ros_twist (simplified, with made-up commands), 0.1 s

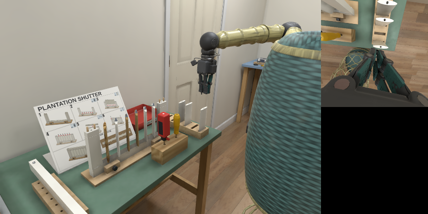R 477 -337 279, 1 1 -100, -36 -93 -1, 6. Base. Camera 113 673 623, 48 -78 -39, -85 -53 0

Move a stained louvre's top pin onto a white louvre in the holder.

twist: {linear: {x: -0.027, y: -0.064, z: -0.203}, angular: {x: 0.00, y: 0.00, z: 0.00}}
gripper: {position: 0.000}
cmd_vel: {linear: {x: 0.000, y: 0.000}, angular: {z: 0.00}}
